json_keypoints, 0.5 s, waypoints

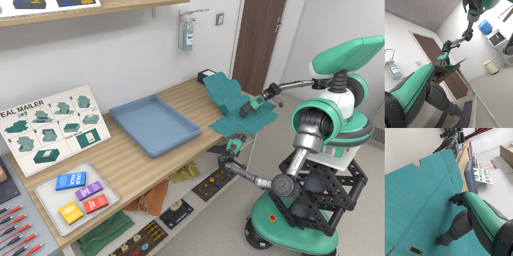R 507 -33 795, 50 2 -86, 1 100 3, 96, tips 15 -13 122, 21 104 124, 4 107 126, -13 107 122, -28 104 102. L 378 211 735, 16 -77 -62, -14 60 -79, 96, tips 15 12 123, 21 -106 124, 4 -105 125, -13 -107 122, -28 -104 102. Base. Camera -104 1180 1643, 53 -59 -61, -72 -70 5
{"right": {"points": [446.6, -35.7, 898.7, 506.0, -91.3, 793.2, 507.5, 24.6, 796.7], "thumb": [14.6, -12.5, 121.9], "index": [20.9, 104.5, 124.4], "middle": [4.2, 106.7, 125.6], "ring": [-12.5, 106.7, 121.6], "little": [-28.1, 104.4, 102.2]}, "left": {"points": [359.1, 303.5, 808.7, 370.0, 245.9, 689.0, 386.2, 176.2, 780.2], "thumb": [14.8, 11.9, 122.8], "index": [21.3, -105.6, 123.9], "middle": [3.9, -105.3, 125.4], "ring": [-12.9, -106.8, 121.6], "little": [-28.2, -104.4, 102.2]}, "base": [0.0, 0.0, 0.000]}

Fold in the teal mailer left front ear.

{"right": {"points": [448.9, -37.2, 884.9, 507.1, -90.8, 779.8, 508.6, 16.9, 780.9], "thumb": [19.2, -8.4, 122.9], "index": [24.9, 91.7, 127.7], "middle": [4.3, 106.8, 125.6]}, "left": {"points": [357.2, 242.4, 861.3, 367.9, 184.9, 741.6, 384.2, 115.1, 832.8], "thumb": [15.1, 11.9, 123.5], "middle": [4.0, -106.7, 124.9], "ring": [-12.9, -106.9, 121.6], "little": [-28.1, -104.4, 102.5]}}
